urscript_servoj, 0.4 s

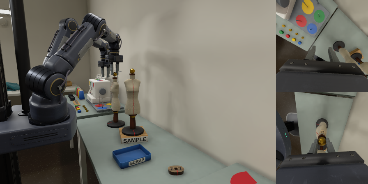R joints -38 54 15 56 -25 87 -47, 465 137 365, 0 0 -100, 99 17 0, 27. L joints -24 28 -53 84 4 70 4, 473 369 332, 0 0 -100, 49 -87 0, 44. Torso joints 528. Base. Camera 71 -928 429, 47 87 -17, 88 -47 0
servoj([-0.6588, 0.9378, 0.2597, 0.9826, -0.4391, 1.5229, -0.8139]) # right
rq_move(192) # right
servoj([-0.4222, 0.4859, -0.9333, 1.4608, 0.0759, 1.2232, 0.0742]) # left
rq_move(154) # left
set_torso([0.528])
set_base([0.000, 0.000, 0.0000])

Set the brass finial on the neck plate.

servoj([-0.7011, 0.9336, 0.1592, 0.9908, -0.3649, 1.4969, -0.3570]) # right
rq_move(215) # right
servoj([-0.4215, 0.4866, -0.9330, 1.4600, 0.0763, 1.2236, 0.0739]) # left
set_base([0.000, 0.000, -0.0003])
